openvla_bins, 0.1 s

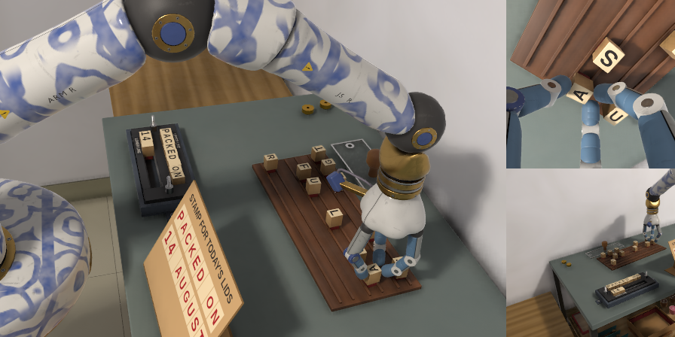R 188 142 905, -4 79 61, 90 -24 37, 19, tips 0 -29 147, 10 6 147, -10 6 147. Base. Camera 1499, 3 -80 -61

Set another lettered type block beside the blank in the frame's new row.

128 128 128 128 128 128 6 128 129 127 128 128 128 130 127 128 128 128 128
